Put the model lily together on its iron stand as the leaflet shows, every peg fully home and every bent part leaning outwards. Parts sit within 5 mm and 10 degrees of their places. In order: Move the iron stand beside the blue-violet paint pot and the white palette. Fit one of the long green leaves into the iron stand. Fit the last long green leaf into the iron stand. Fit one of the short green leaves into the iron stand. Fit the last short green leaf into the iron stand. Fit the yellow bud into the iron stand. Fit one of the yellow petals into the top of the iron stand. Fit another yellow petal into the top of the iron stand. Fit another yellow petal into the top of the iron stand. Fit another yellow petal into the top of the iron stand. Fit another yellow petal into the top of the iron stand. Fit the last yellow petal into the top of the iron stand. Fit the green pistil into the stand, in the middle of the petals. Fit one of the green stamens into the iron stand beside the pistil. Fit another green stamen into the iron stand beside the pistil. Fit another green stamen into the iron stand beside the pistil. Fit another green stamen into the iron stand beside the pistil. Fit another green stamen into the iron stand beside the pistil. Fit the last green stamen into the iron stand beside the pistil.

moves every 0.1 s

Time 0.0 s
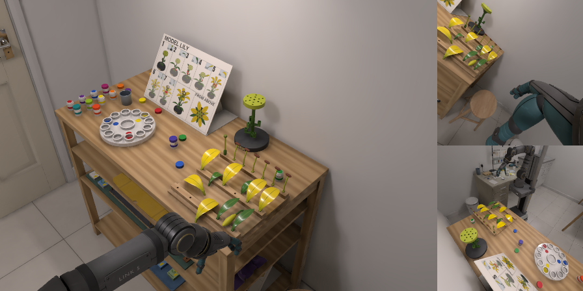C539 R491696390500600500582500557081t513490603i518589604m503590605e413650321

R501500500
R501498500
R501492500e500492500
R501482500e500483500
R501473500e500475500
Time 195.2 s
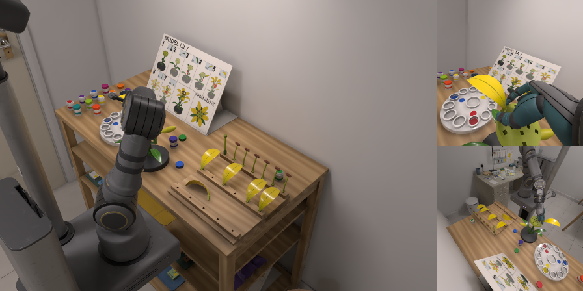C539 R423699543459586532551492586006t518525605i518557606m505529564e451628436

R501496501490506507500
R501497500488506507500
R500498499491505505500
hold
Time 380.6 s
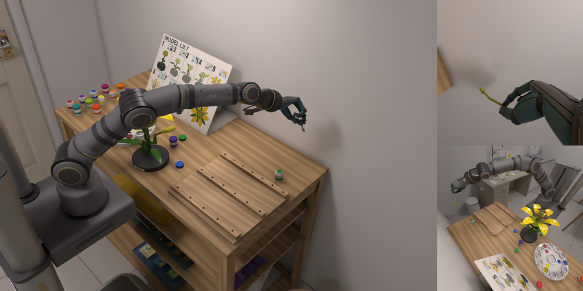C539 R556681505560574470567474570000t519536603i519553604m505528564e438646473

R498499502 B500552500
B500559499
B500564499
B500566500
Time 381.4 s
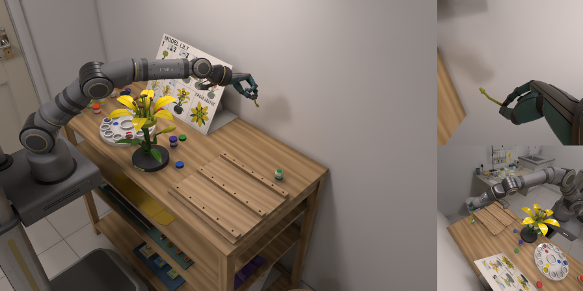C539 R521681542560574470567474570000t519536603i519553604m505528564e403646509

B500540500
B500528500
B500516500
hold
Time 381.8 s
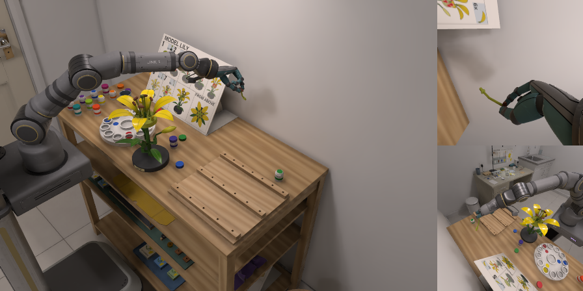C539 R512681551560574470567474570000t519536603i519553604m505528564e394646519

hold
hold
hold
hold
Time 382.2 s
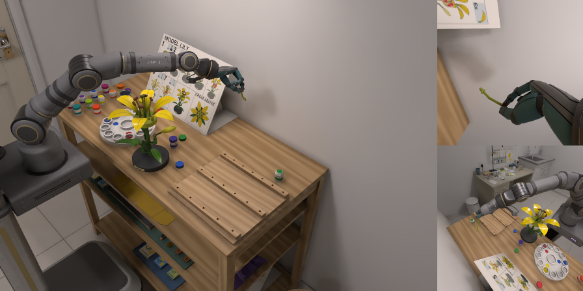C539 R512681551560574470567474570000t519536603i519553604m505528564e394646519

R503496497499505497500
R507492494498509494500
R508489490497514491500
R507487486496517489500
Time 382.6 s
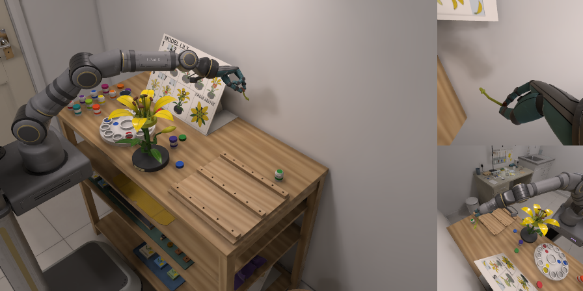C539 R514679549561571464571472565000t519536603i519553604m505528564e393646523

R503485480495521488500
R499483476493525488500
R492481472492530490500
R484481469492533492500
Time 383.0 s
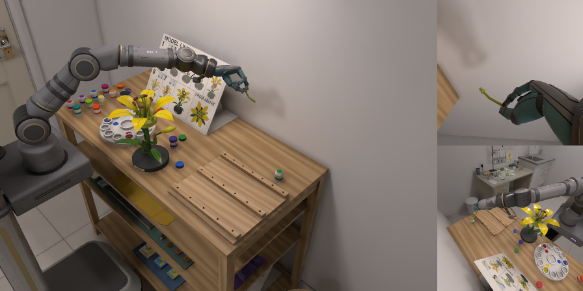C539 R514675542557561445581468548000t519536603i519553604m505528564e390647534

R474481468492536496500
R465483469492537500500
R455486472494537504500
R448488475496536508500
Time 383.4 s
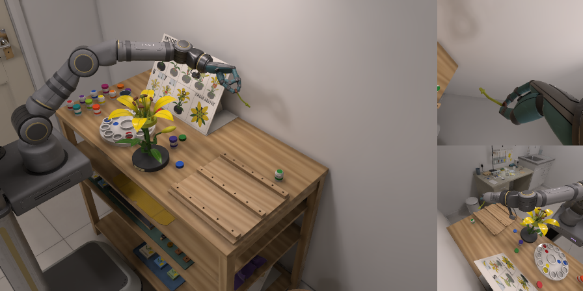C539 R504669531533555424593468518000t519536603i519553604m505528564e388647539

R442489480498534512500
R438490485501533516500
R434491491503531519500
R432491496506529522500
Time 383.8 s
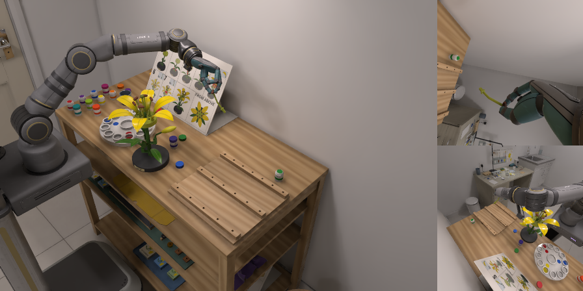C539 R484666526498557418597481484000t519536603i519553604m505528564e385646541

R430492501509526524500
R429492505511523525500
R429494510513520527500
R430497514515518527500
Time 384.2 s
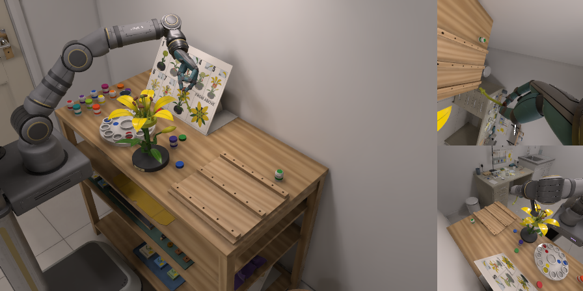C539 R462664527464560429591506459000t519536603i519553604m505528564e383643540

R434504517517515527500
R439511518517512526500
R448518516515509523500
R458521514513506519500
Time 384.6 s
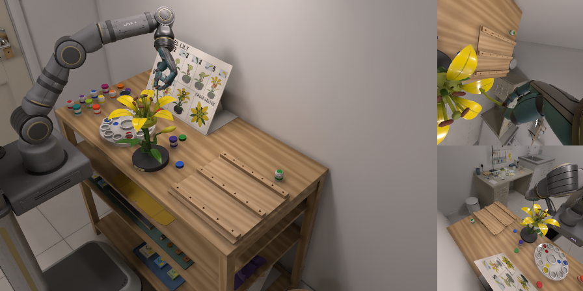C539 R442666533440559446579537451000t519536603i519553604m505528564e379639538

R472516510509504513500
R485510506
hold
hold
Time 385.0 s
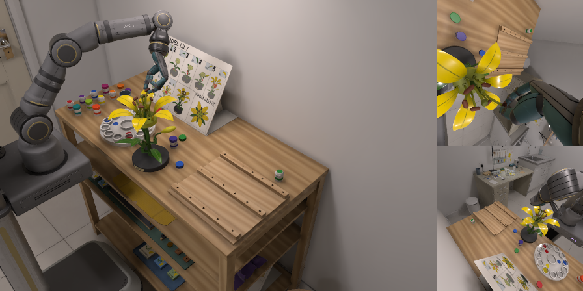C539 R435670536432556452573549452000t519536603i519553604m505528564e377637537

hold
hold
R501509500500496498500
R501517500500492496500
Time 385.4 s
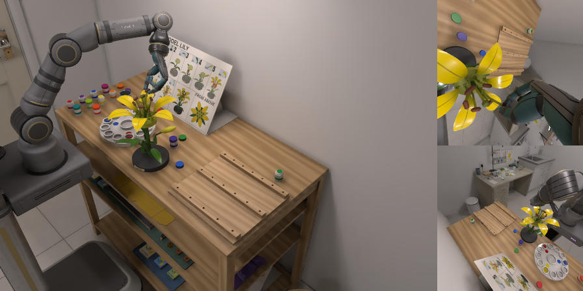C539 R435671536433556451574548453000t519536603i519553604m505528564e376637537

R501522500500490494500
R501521500499491495500
R501515500500494496500
hold
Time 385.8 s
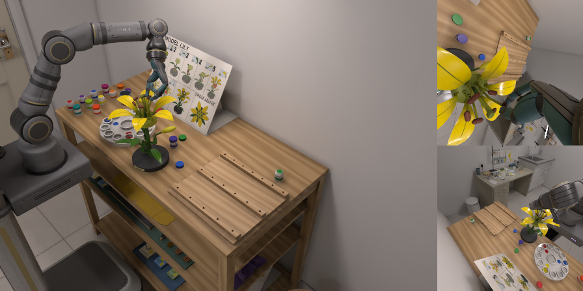C539 R435677536440559445580544460000t519536603i519553604m505528564e372634535

hold
hold
hold
R501501501500501500500
R501501501499502500500
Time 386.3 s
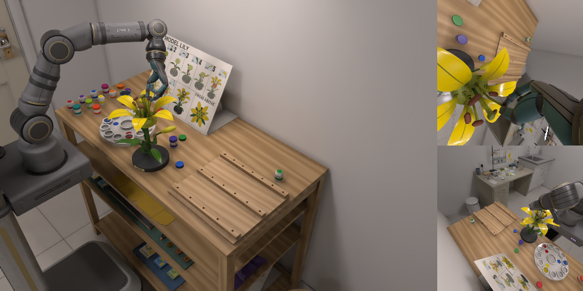C539 R435678536441559445581544460000t519536603i519553604m505528564e372633535

R501501500
R501501499
R500502498
R500503498
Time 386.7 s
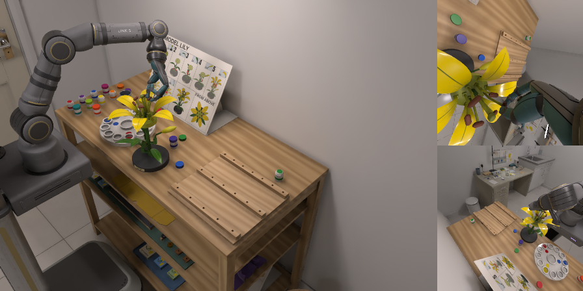C539 R436678536440559446580543459000t519536603i519553604m505528564e372634536

R500503498
R501503498
R501503499
hold
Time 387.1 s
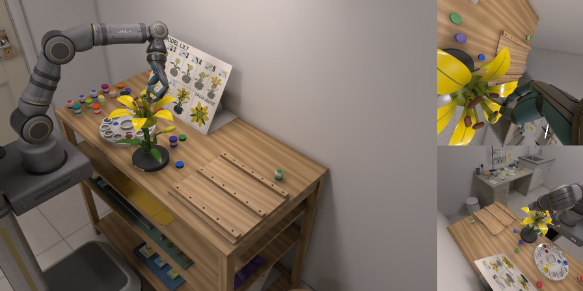C539 R436679535440559446580543459000t519536603i519553604m505528564e372634535

R500502500
hold
hold
hold
R501502500
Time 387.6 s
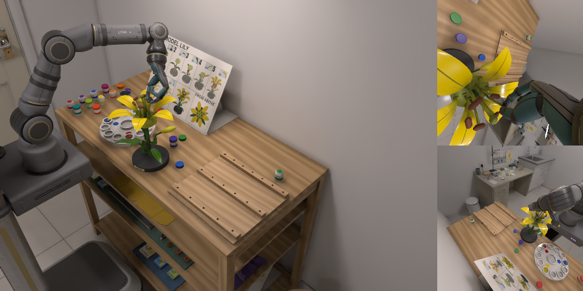C539 R435680535440559446580543459000t519536603i519553604m505528564e372634536

R501504500
R500505500
R500506500
R500506500
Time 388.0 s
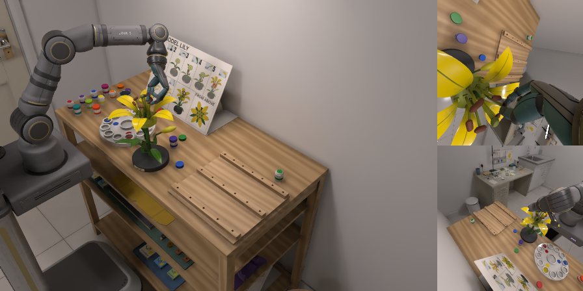C539 R435681535440559446580543459000t519536603i519553604m505528564e372634536

R500506500
hold
hold
R501501500
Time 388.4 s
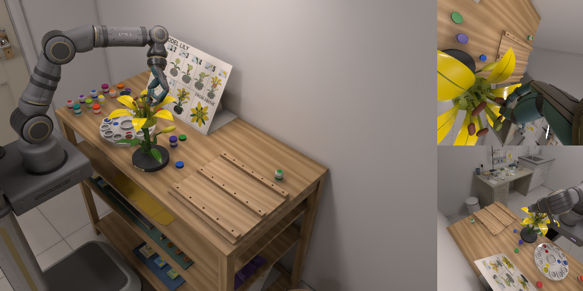C539 R435683536440559446580543459000t519536603i519553604m505528564e372634536

hold
hold
hold
Rt501492502i500502500
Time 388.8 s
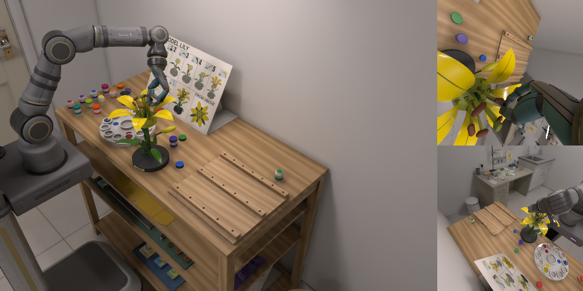C539 R436683536440559446580543459000t518536603i519553604m505528564e373634536

Rt504494501
Ri499502500
Rt502495500i500503500
Rt498495501i500503501
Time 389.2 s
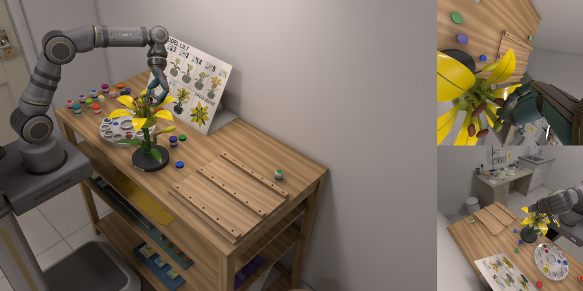C539 R436683536440559446580543459000t522529604i518555604m505528564e373634536

Rt497494501i500502501
Rt497497501
Ri499499500
Rt499500500
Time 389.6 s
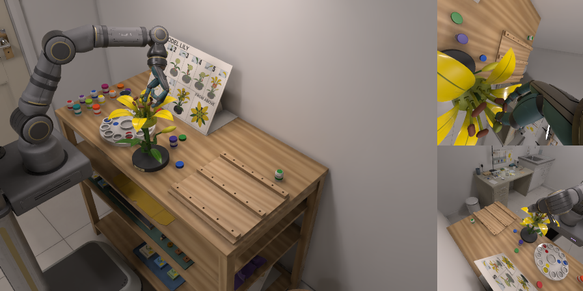C539 R436683536440559446580543459006t519524605i518557605m505528564e373634536

hold
hold
R506494504
R512488508
R515479510
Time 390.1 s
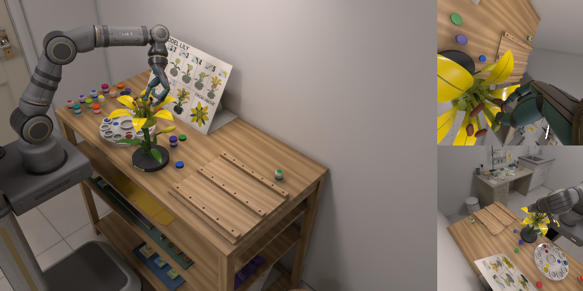C539 R437682536440559446580543459006t518525605i518556605m505528564e374635537

R514471509
R506462502
R496455493
R485455483
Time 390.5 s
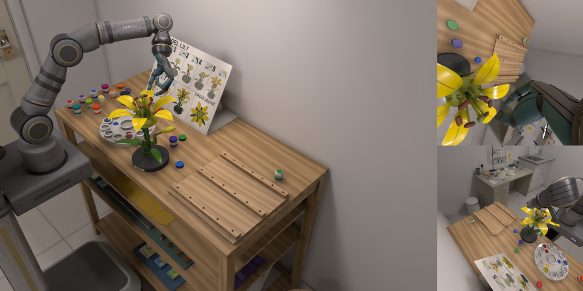C539 R440671538440559446580543459006t518525605i518556605m505528564e376637538

R476460475
R472469471
R471478470
R473486473
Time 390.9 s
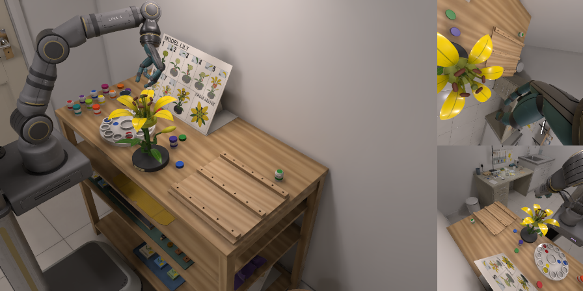C539 R432660530440559446580543459006t518525605i518556605m505528564e368630531

R477490477
R484494485
R492497491
hold
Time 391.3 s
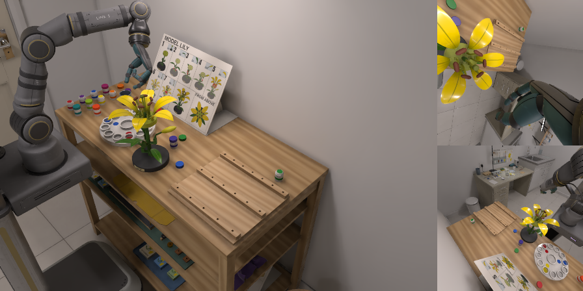C539 R425658524440559446580543459006t518525605i518556605m505528564e362627526

hold
hold
hold
hold
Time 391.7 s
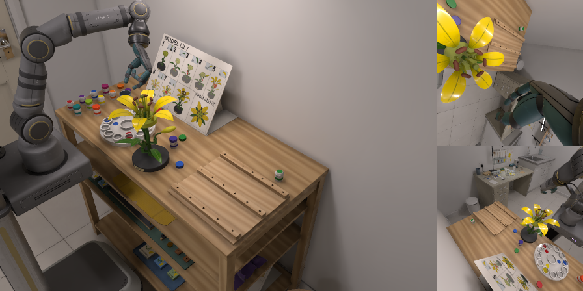C539 R425658524440559446580543459006t518525605i518556605m505528564e362627526

hold
hold
hold
hold
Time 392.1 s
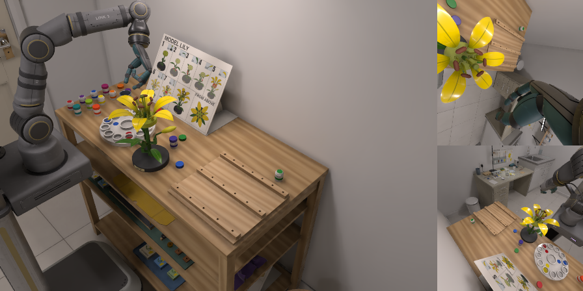C539 R425658524440559446580543459006t518525605i518556605m505528564e362627526

done
